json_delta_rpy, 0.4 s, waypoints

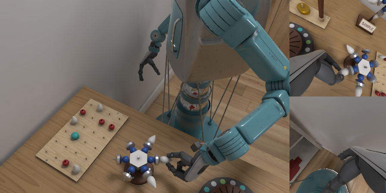R 195 -227 562, -16 77 -61, 78 -28 -56, 96, tips 15 -12 123, 21 106 124, 4 106 125. L 211 453 837, 63 -64 -44, -7 -61 79, 4, tips 13 -32 124, 16 -59 126, 7 -44 67. Base. Camera 333 858 1598, -7 -67 -74, -99 10 0

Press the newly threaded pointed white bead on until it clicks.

{"right": {"position": {"x": 0.0, "y": -0.1, "z": 0.0}}, "left": {"position": {"x": 0.1, "y": -0.5, "z": 0.2}, "grip": 0.00, "thumb": {"thumb_x": 0.0, "thumb_y": -2.0, "thumb_z": -1.0}, "index": {"index_x": 0.0, "index_y": 4.0, "index_z": -1.0}, "middle": {"middle_x": 0.0, "middle_y": 0.0, "middle_z": 0.1}}, "base": {"forward": 0.1, "left": 0.0, "turn_left": 0.0}}
